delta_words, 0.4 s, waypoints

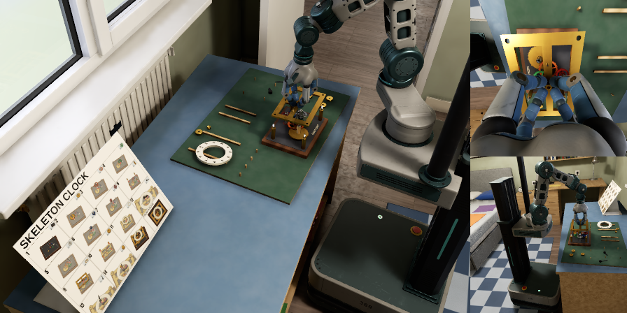R 210 983 1286, 0 100 0, -30 0 95, 16, tips 0 -18 156, 15 0 158, 0 18 157, -16 0 157. Base. Camera 1139, 0 70 72, 100 0 0

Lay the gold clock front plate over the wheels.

R right 1 down 6 near 1 cw 1 close 15t500512494i477500486m500479488r522500488 B500500500
